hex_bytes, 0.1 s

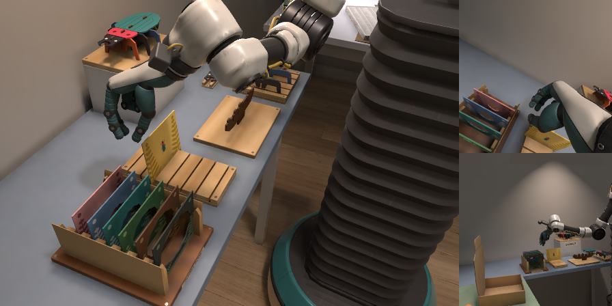R -152 395 502, -14 97 -19, -93 -7 35, 11, tips 15 34 124, 24 60 125, 6 60 125, -10 41 66, -21 40 59. Base. Camera 540, 3 65 76, 100 -4 0

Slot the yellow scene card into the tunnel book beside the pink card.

70C7F67B27D88EF815E17800800800800800800800800800800800800800800800800800800
